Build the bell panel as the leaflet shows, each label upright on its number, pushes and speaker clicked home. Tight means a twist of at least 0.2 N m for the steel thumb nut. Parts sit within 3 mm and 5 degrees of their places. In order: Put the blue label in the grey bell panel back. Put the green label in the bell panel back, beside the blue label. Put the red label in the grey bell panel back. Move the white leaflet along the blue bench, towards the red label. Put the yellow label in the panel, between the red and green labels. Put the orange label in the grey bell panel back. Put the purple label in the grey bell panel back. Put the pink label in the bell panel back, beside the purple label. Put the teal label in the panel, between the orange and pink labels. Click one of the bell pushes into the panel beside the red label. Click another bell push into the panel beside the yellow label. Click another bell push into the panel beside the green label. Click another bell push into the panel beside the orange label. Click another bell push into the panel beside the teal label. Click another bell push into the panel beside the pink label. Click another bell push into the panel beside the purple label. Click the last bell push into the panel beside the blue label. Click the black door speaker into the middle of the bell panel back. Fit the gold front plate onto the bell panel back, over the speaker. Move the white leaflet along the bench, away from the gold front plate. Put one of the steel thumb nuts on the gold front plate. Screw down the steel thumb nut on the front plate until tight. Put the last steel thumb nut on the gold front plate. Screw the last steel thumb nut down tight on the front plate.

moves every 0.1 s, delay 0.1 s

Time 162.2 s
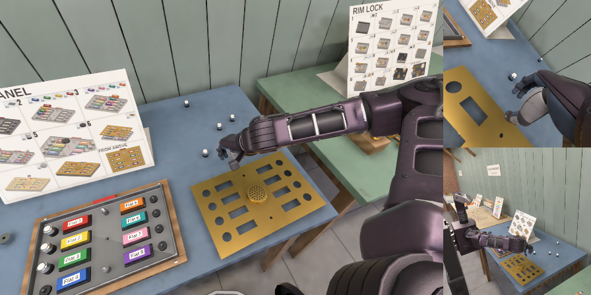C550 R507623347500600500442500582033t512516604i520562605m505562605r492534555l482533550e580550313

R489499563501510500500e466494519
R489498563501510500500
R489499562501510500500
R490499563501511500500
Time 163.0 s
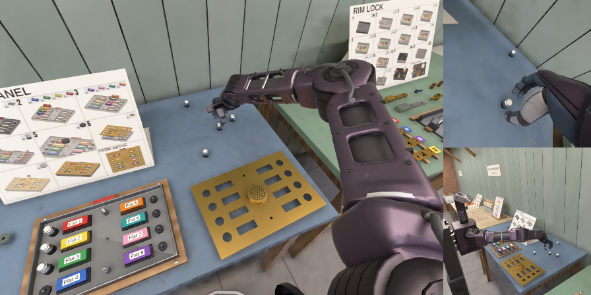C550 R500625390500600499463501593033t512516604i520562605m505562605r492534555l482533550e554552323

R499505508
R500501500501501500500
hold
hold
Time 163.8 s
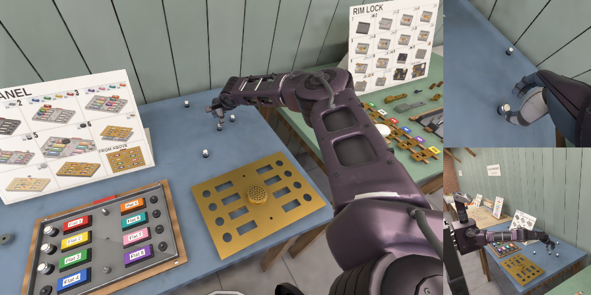C550 R500629393500600500465500594033t512516604i520562605m505562605r492534555l482533550e548556325

R501520498t500504500i500495500m500495500
R499514498t500504500i500495500m500495500
Ri500495500m500495500
R499500499t500503500i500495500m500495500
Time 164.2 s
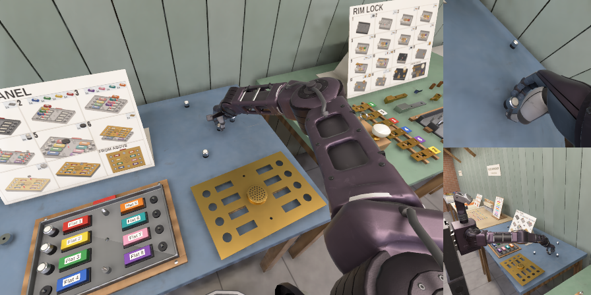C550 R501636393500600500465500594021t512521604i520555605m505555605r492534555l482533550e547561324

Rt500503500i500495500m500495500
Rt500504500i500495500m500495500
Rt500499500i499500500m500497500
Rt501505499i499497499m500498499
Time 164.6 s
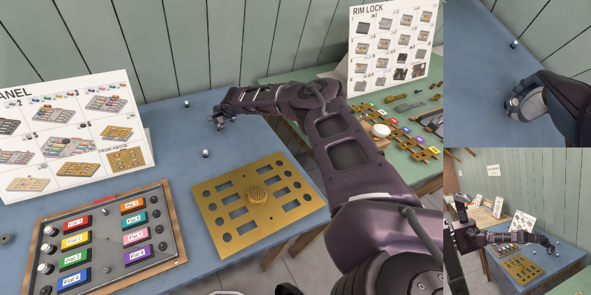C550 R501636393500600501465500594016t512522605i521551606m505550606r492534555l482533550e546561324

Rt501511497i499495498m500496497r500500498l500500498
hold
Rt501511497i499494498m500496498r500500497l501500498
Rl501500498
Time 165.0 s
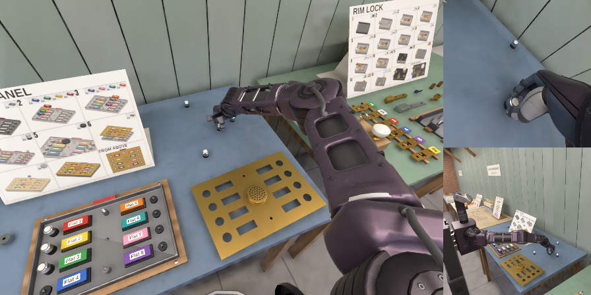C550 R501636393500600501465500594015t513523604i520551605m505550605r492534554l482533548e546561324

Rr500500498
Rr500500498l500500498
R500499498
Rt501511497m499495498r500500498l500500498
Rr500500498
Rr500500498l500501498
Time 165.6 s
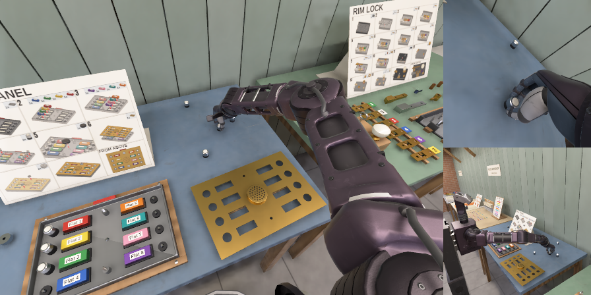C550 R501636393500600500465500594015t513523604i520551605m505550605r492534550l482533545e547561324

Rt501512497i499493498r500501498
hold
R499491499
R499478498
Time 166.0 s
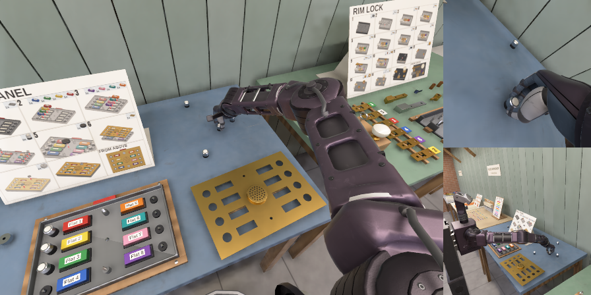C550 R501636393500600500465500594014t513524604i520551606m505550605r492535548l482534543e547561324

R495468492r499501499l500501499
R489468480500499500500
R479476467500498500500
R472487455499497500500m500495498r500501499e505481499
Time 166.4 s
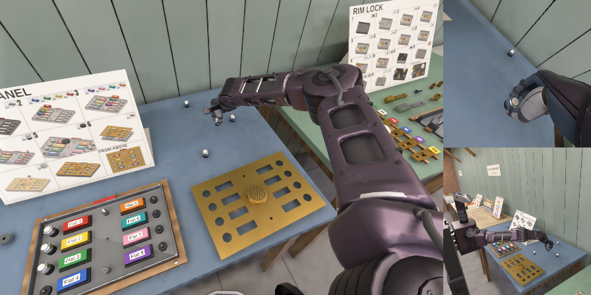C550 R498625389500600501464499593014t513524604i520551606m505550605r491535547l482535543e550554324

R467495448499496500500t501514496i498492497m500494498e499486500
R465499444499496500500r500501500
R465499444500496500500i498491497
R465500443500496500500
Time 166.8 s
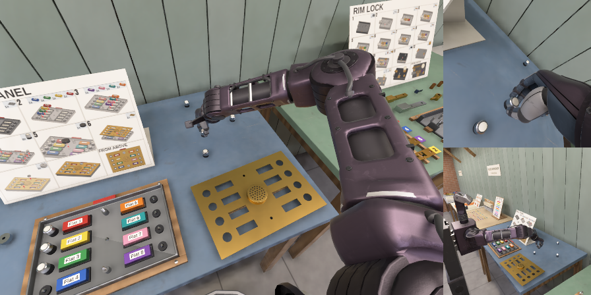C550 R486622370500600501460499592014t512524604i520551605m505549605r492536547l482535542e552548324

R465500444500496500500e481501503
R465500445499496500500e477500502
R464500444499496500500e472501503
R465501444499496499500e469504501
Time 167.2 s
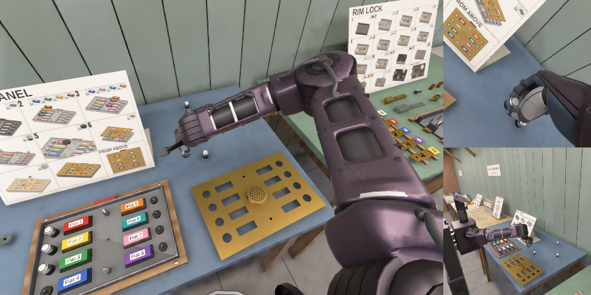C550 R472623349500600501455499589014t512524604i520551605m505549605r491536547l482535542e546548325

R465499445500496500500e465503501
R466501444500496500500e461506498
R468502450500497500500e461507497
R474512457499497499500e464513496
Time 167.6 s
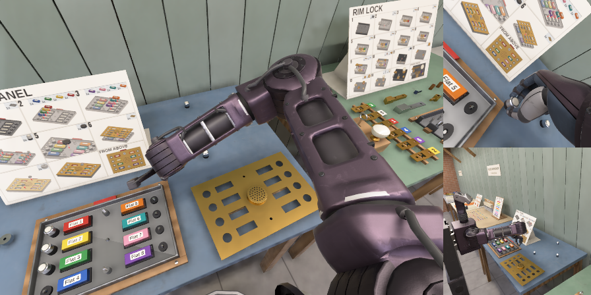C550 R460623329500600501451499587014t512524604i520551605m505549605r491536547l482535542e533550325

R482512471500498500500
R491509485
hold
hold
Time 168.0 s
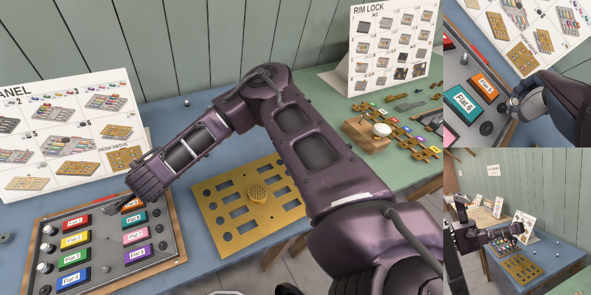C550 R454626319500600501449500586014t512524604i520551605m505549605r491536547l482535542e523554324

hold
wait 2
R500505499
R500510498501500501500
R500514498
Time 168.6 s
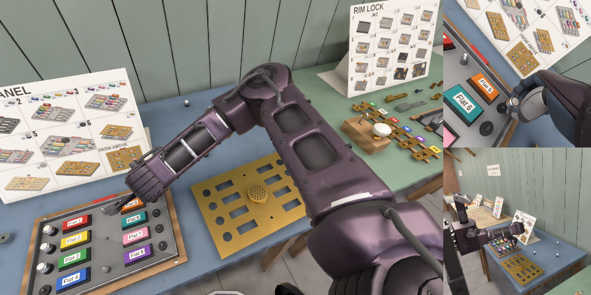C550 R454626319500600501449500586014t512524604i520551605m505549605r491536547l482535542e522554324

R500513498t500511497i499494498m500496498
R500509499501500500500t500504499i500498499m500499499
Rt500499500i500501500m500501500
R500500499t500497500i500503500m500503500
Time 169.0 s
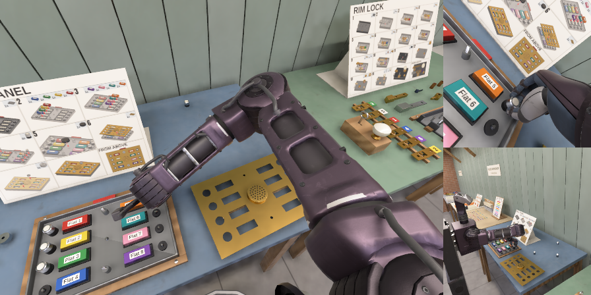C550 R454631319499600502449498586014t512524604i520551606m505550605r491536547l482535542e522558324

R500497499t500497500m500503500e500495500
R499490499499500499500i500502500e499490500
R499484498498500499500t501506500i500494500m501495500r500497509l501498508e501485501
R499487498t501506500i500494500m501495500
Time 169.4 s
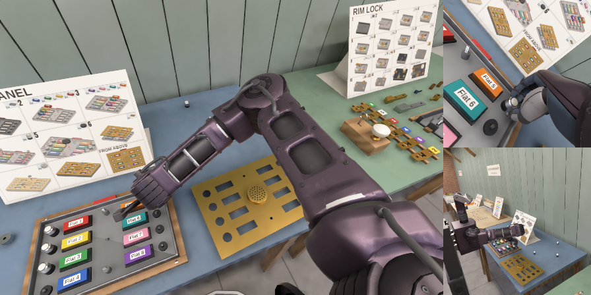C550 R454632319499600502449498586020t512521604i520554606m505553605r491536547l482535542e522558324

Ri500494500m500495500
R499499499t500504500i499493499m500495500r500500502
R499501499t500503500i500494500m500495500
R499502499t500503501i500494500m500495500
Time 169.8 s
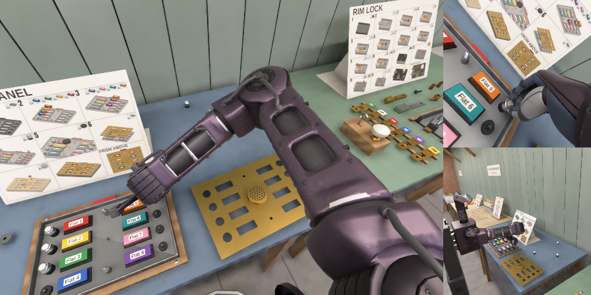C550 R454628319500600500449500586008t513527604i520547606m505547605r492533556l482533550e522555324

R500503499t500504500
R500509499t500505500m500498500
R500514499t500506500
R500515498t500502499i499498499
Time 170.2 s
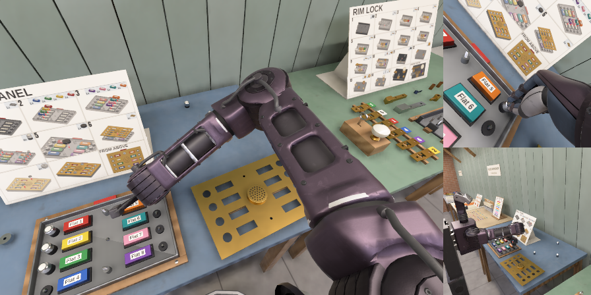C550 R453629319500600500449499586000t513530605i520542605m505542605r492534556l482533550e522556324

R501511498t500504499i499497499m500499500
R501496499t500499499i500502500m500504501
R501481499t500492500i502512501m501514501e502483501
R500478499t500486500i500519500m500519501
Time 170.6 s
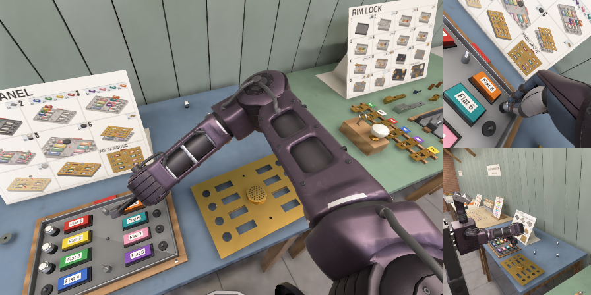C550 R453629319500600500449500586000t512531605i520542606m505542605r492534556l482533550e522557324

Rt500487500m500516500
Ri499512499
hold
hold
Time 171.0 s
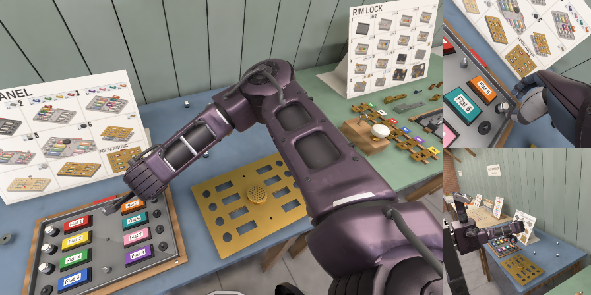C550 R454624319500600500449500586030t512518604i520560606m506561605r492534556l482533550e522552324

hold
R508499509500501500500
R517499520500503500500
R527499533500504500500
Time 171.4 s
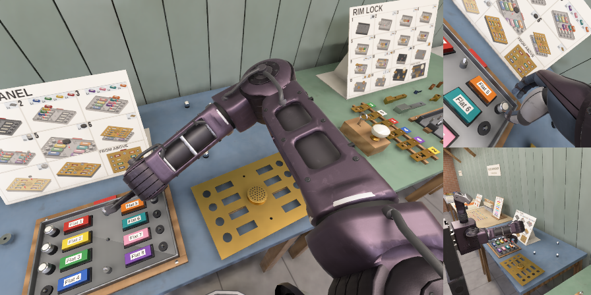C550 R454624320500600500449500586033t512517604i520562605m506562605r492534556l482533550e524552324

R532499539500505500500e536495503
R536499543500505500500e538492501
R536499543500505500500
R536499544500505500500
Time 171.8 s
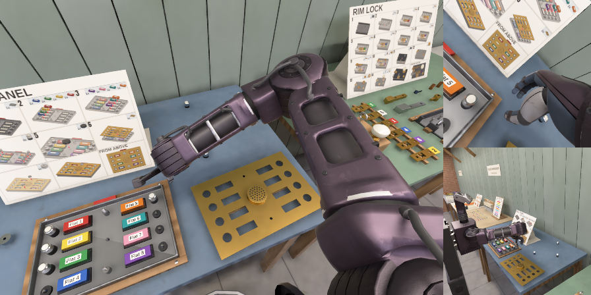C550 R466623334500600500455500589033t512517604i520562605m506562605r492534556l482533550e537550325

R536499543500505500500
R536502543501506499500e527497497
R534504541501505499500
R527509533501504500500
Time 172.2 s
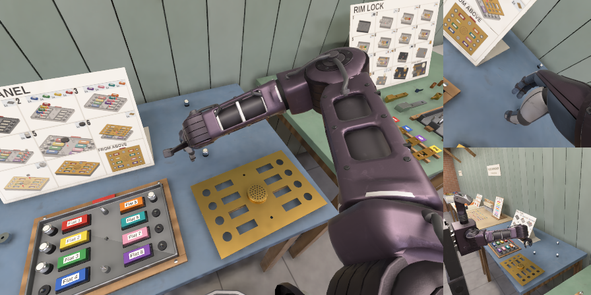C550 R480623351500600500461500592033t512517604i520562605m506562605r492534556l482533550e550548324

R519514522500503500500
R510511511
hold
hold
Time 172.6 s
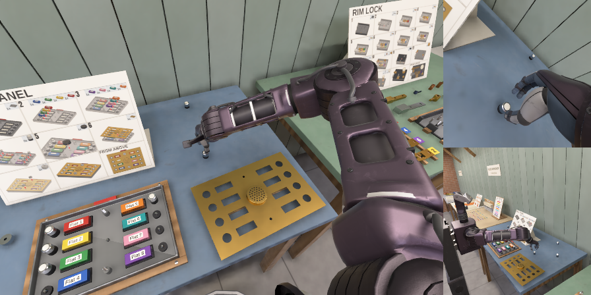C550 R488629361500600499465501594033t512517604i520562605m506562605r492534556l482533550e554552323

hold
hold
R500505498
R500512498t500505500i500495500m500495500
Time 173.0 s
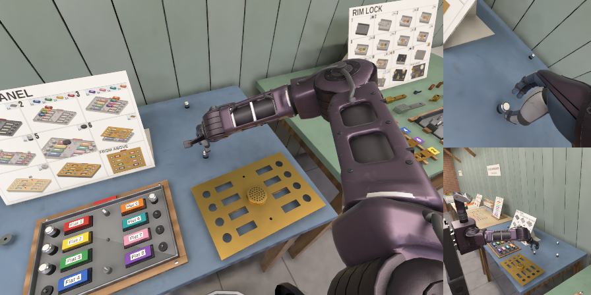C550 R489629361500600500465500594033t512517604i520562605m506562605r492534556l482533550e554552324

R500519498
R499520498t500505500i500494500m500495500
R499514498t500504500i500494500m500495500
Rt500504500i500494500m500495500
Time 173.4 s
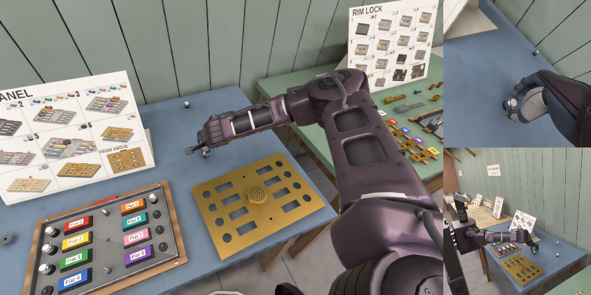C550 R489636360500600500465501594022t513522604i520557605m506557605r492534556l482533550e553556324

Rt500504500i500494500m500495500
Rt500504500i500494500m500495500
Rt500502499i499498499m500498499
R500500499t501508497i499497498m500497498r500500498l500500499
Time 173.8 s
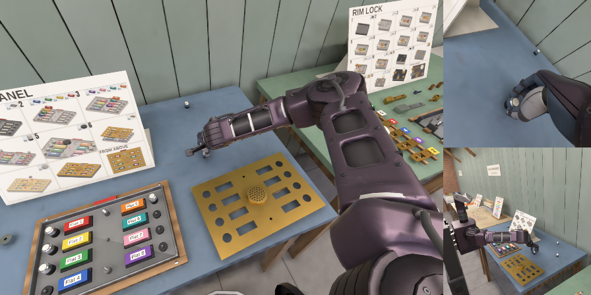C550 R489636361500600500465500594016t512523605i521551606m506552606r492534556l482533550e553557324

Rt501514496i498495498m499495497l500500498
Rt501515496i499494498r500500497
Ri499493498m499494497l501500498
Rm500493497r500500498l501500498
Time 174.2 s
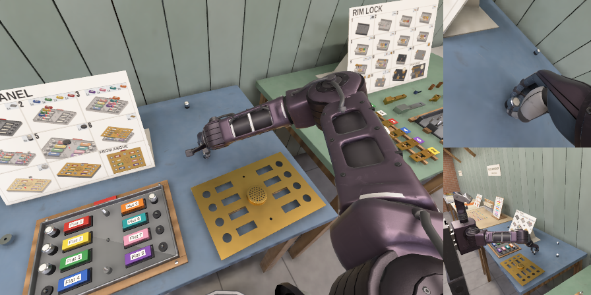C550 R489637360500600500465500594014t513525604i520552605m505552605r492533553l482533548e553557324

Rr500500498
R499492499r500500498l500500498e501493500
R499478499e504483500
R496469493501499500500r500500498l500500498
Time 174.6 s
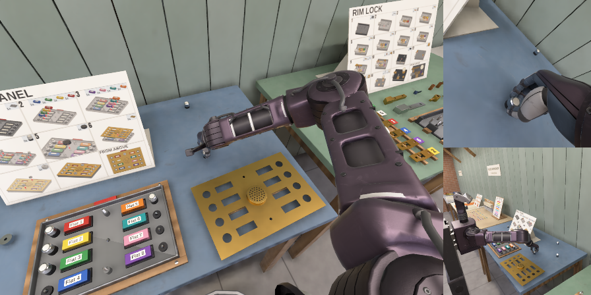C550 R489635360500600500465500594014t513525604i520552605m505552605r492533551l483533546e553557323

R490470482500497500500
R481477468500494500500
R474486456500492500500m500494498r500501498l500501498e488492502
R469494447500490500500e482497503
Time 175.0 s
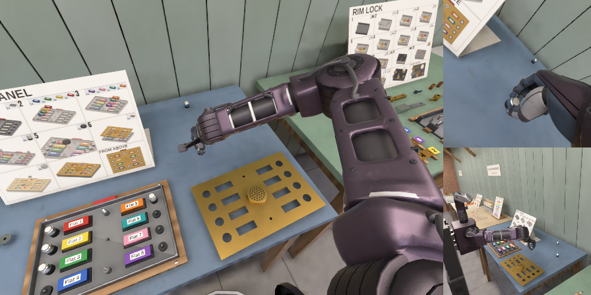C550 R484624353500600500460500592014t513525604i520552605m505552605r492533549l482533545e554550324

R467498444500489500500e476500504
R467500443499489500500e472503504
R466499443499489500500e466504503
R467501443500490500500r500501499l500501500e463507502
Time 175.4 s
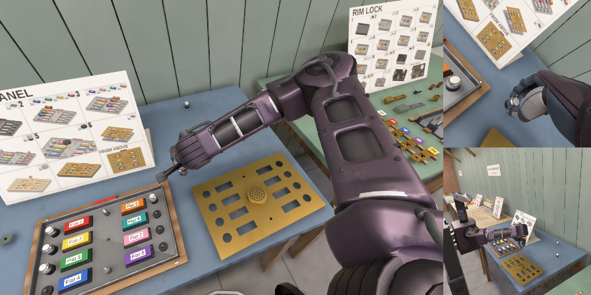C550 R472625332500600500448500585014t512525604i520552605m505552605r492534548l482534543e546550325

R467501444500490500500e460509500
R471504449500490500500e459509499
R476511459500492500500
R485512473500495500500i498492497r499501500
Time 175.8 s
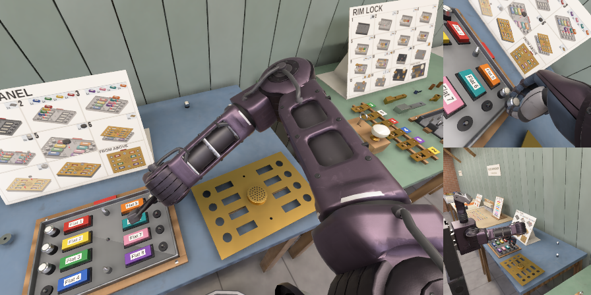C550 R460625313500600501437500578014t512525604i520552605m505552605r492535547l482535543e531552325

R492508487
hold
hold
hold
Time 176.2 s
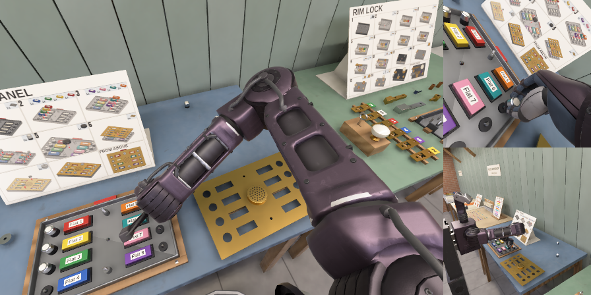C550 R457627308500600500435500576014t512525604i520551605m505552605r491536547l482535543e525556324

hold
hold
R500500500
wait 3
R500505498
